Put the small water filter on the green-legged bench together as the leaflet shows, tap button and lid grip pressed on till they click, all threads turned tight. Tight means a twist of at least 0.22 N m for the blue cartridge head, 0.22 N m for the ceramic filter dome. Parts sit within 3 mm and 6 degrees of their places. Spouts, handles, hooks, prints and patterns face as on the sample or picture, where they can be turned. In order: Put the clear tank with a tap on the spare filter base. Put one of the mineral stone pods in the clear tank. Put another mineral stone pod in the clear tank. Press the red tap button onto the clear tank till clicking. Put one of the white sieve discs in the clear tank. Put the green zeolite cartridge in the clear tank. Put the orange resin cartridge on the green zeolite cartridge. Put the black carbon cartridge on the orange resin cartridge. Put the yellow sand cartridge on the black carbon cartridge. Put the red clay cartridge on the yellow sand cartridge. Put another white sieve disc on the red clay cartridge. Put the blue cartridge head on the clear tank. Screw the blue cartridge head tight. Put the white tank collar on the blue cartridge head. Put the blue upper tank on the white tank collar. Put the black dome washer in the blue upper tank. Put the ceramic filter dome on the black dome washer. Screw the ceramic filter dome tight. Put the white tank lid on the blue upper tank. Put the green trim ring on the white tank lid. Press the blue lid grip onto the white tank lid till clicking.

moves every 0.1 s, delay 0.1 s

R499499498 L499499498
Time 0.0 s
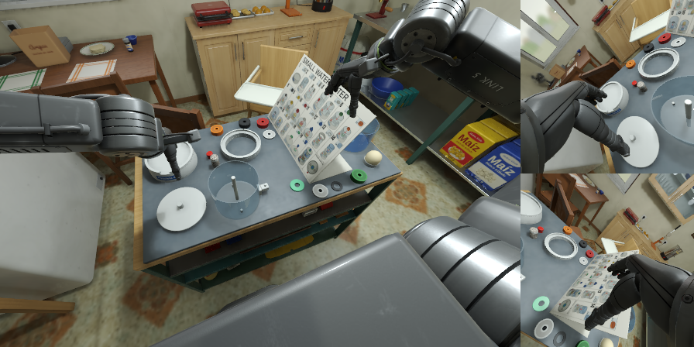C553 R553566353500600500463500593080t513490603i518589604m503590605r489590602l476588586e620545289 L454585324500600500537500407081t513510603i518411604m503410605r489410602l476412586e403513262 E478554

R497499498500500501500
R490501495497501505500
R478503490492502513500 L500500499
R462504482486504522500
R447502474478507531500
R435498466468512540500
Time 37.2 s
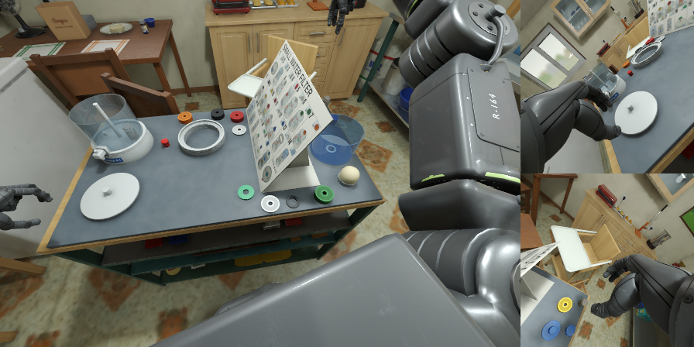C553 R559547418500600500498500600049t513508605i520570606m505571605r492534556l482533550e573527325 L387591294501595530495530405035t513484605i520437605m506437606r492466555l482467550e383551185 E478554

B494443524
B495448521
B496454519
B496461516
B496468513
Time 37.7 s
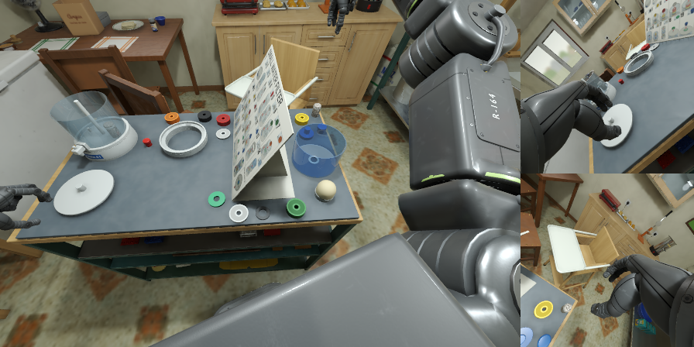C553 R559547418500600500498500600049t513508605i520570606m505571605r492534556l482533550e573527325 L387591294501595530495530405035t513484605i520437605m506437606r492466555l482467550e383551185 E478554

B497476509
B498485506
hold
hold
hold
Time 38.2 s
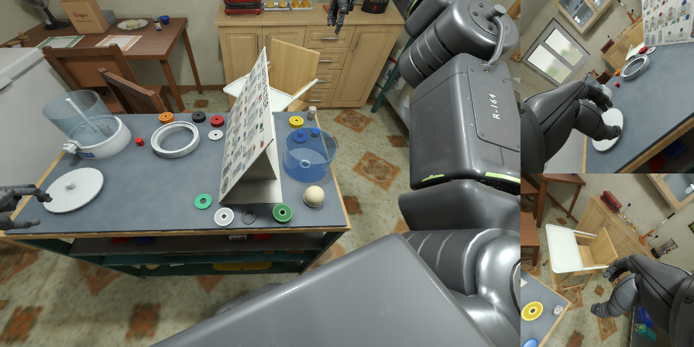C554 R559547418500600500498500600049t513508605i520570606m505571605r492534556l482533550e572527325 L386591294501595530495530405035t513484605i520437605m506437606r492466555l482467550e382551184 E478554

hold
hold
hold
hold
hold
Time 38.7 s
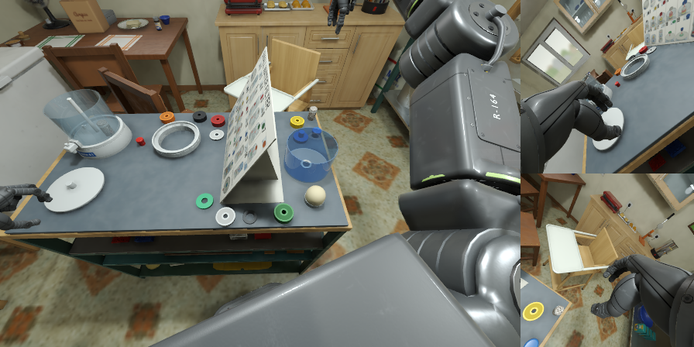C553 R559547418500600500498500600049t513508605i520570606m505571605r492534556l482533550e573527325 L387591294501595530495530405035t513484605i520437605m506437606r492466555l482467550e383551184 E478554

hold
R500510498
R500523498
R500540498
R500553497
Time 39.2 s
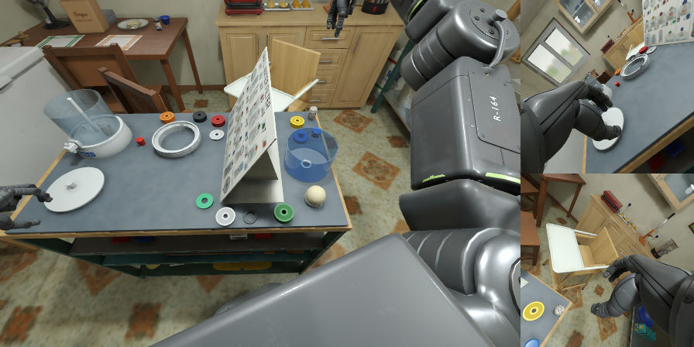C553 R559551418500600500498500600049t513508605i520570606m505571605r492534556l482533550e578531325 L387591294502595530495530405035t513484605i520437605m506437606r492466555l482467550e383551185 E478554

R499563497
R498568497
R497571497e512528498
R498571496e509527499
R498566496e505524499
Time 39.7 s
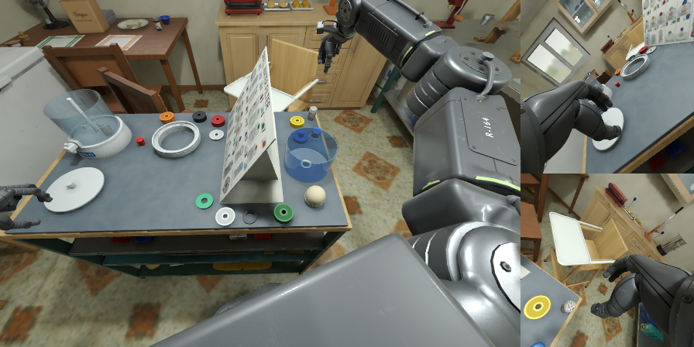C553 R558577417500600500498500600049t513508605i520570606m505571605r492534556l482533550e584542323 L387591294502595530495530405035t513484605i520437605m506437606r492466555l482467550e383551185 E478554

R499557496e501521501
R499544497
R499532498
R500518498
hold
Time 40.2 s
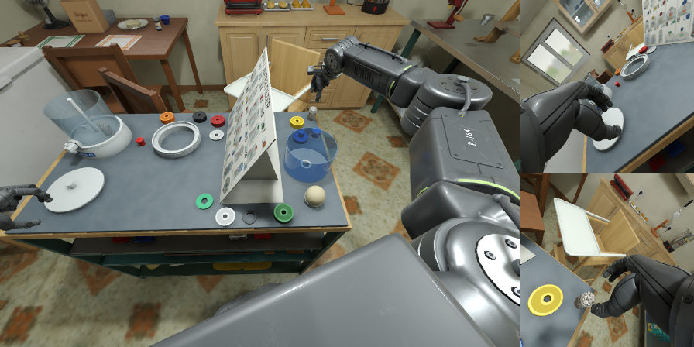C553 R557601416500600500498500600049t513508605i520570606m505571605r492534556l482533550e586551323 L387592294501595530495530405035t513484605i520437605m506437606r492466555l482467550e383551185 E478554

hold
hold
R503507499t500503500i500498500m500497500
R505515500t500505500i500496500m500495500
R505522500t500505500i500496500
